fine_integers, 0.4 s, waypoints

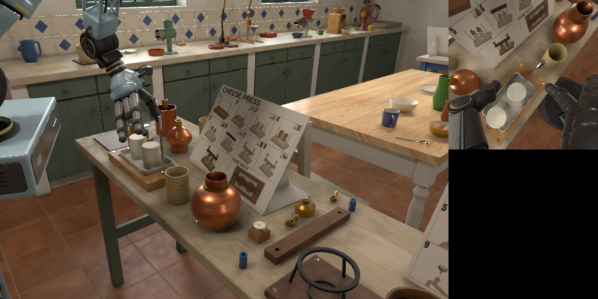R 409 356 192, 43 -24 -87, -50 -87 -1, 89, tips 0 -57 176, 30 122 160, 0 55 178, -30 123 159. Camera 336 -713 580, 26 87 -42, 96 -28 0
40912,35635,19203,28233,-7548,7524,8928,0,-5745,17569,3034,12185,15960,0,5514,17813,-3034,12268,15888

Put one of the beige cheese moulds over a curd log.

44463,24070,25467,27964,-8388,6963,9031,0,-5814,17567,3034,12433,15719,0,5545,17812,-3034,12539,15612
